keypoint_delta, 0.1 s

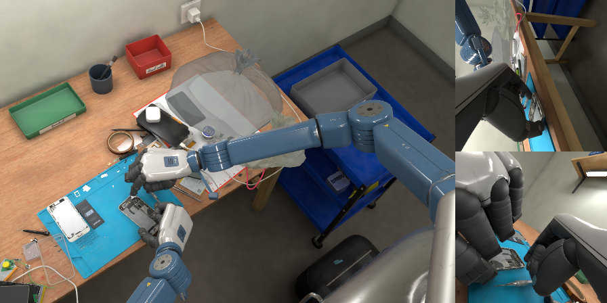R -114 1288 627, -57 81 -11, -80 -58 -15, 0, tips 30 63 114, 25 68 176, 9 62 106, -14 57 94, -31 55 85. L -50 1304 538, -59 66 46, -61 0 -79, 38, tips 20 -24 177, 21 -105 178, 9 -62 94, -14 -59 84, -30 -58 76. Camera 1323, 11 85 52, 99 -13 0

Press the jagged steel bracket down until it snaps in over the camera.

R499509500499499499500498499t500500500i500500500m500500500r500499501l500500500 L499502500511501511492501487t503494500i501506499m500500500r499500500l501500500
